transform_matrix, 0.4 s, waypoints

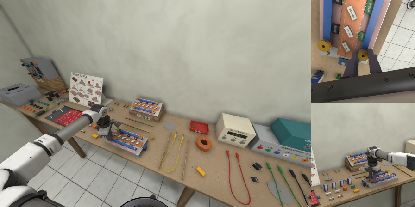R 728 157 57, 0 0 -100, -99 13 0, 22. Base. Camera 254 -22 629, 78 -21 -59, -25 -97 0
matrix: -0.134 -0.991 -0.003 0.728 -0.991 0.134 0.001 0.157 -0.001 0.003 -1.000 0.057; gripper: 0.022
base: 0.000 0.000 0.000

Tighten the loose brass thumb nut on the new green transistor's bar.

matrix: -0.851 -0.525 -0.001 0.728 -0.525 0.851 0.003 0.158 -0.001 0.003 -1.000 0.056; gripper: 0.000
